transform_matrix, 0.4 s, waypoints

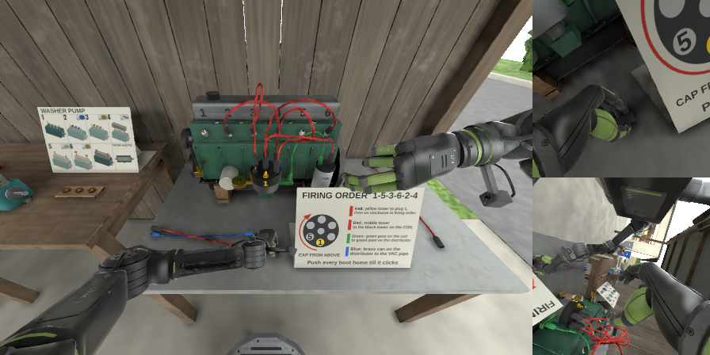R 386 -192 448, 64 59 -50, -67 74 2, 68, tips 15 5 125, 24 88 125, 6 89 125, -10 40 66, -21 39 60. L 439 -29 16, 2 -21 -98, -100 6 -3, 17, tips 15 -29 125, 24 -59 126, 6 -63 125, -10 -41 66, -22 -39 59. Base. Head 0 41. Camera 106 -2 678, 75 0 -66, 0 -100 0
right matrix: -0.381 -0.670 0.637 0.386 -0.321 0.742 0.589 -0.192 -0.867 0.020 -0.497 0.448; gripper: 0.068; thumb: 0.015 0.005 0.125; index: 0.024 0.088 0.125; middle: 0.006 0.089 0.125; ring: -0.010 0.040 0.066; little: -0.021 0.039 0.060
left matrix: -0.066 -0.998 0.019 0.439 -0.975 0.061 -0.213 -0.029 0.211 -0.033 -0.977 0.016; gripper: 0.017; thumb: 0.015 -0.029 0.125; index: 0.024 -0.059 0.126; middle: 0.006 -0.063 0.125; ring: -0.010 -0.041 0.066; little: -0.022 -0.039 0.059
base: 0.000 0.000 0.000
head: 0.000 0.720

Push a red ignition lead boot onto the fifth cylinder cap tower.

right matrix: -0.380 -0.670 0.638 0.386 -0.322 0.742 0.588 -0.192 -0.867 0.018 -0.498 0.447; gripper: 0.069; thumb: 0.014 0.005 0.124; index: 0.024 0.089 0.125; ring: -0.010 0.041 0.065
left matrix: -0.066 -0.998 0.018 0.440 -0.975 0.061 -0.213 -0.030 0.211 -0.032 -0.977 0.016; gripper: 0.000; thumb: 0.017 -0.049 0.119; index: 0.022 -0.051 0.122; middle: 0.005 -0.052 0.121; ring: -0.010 -0.041 0.061; little: -0.021 -0.040 0.056
base: 0.001 -0.001 0.000
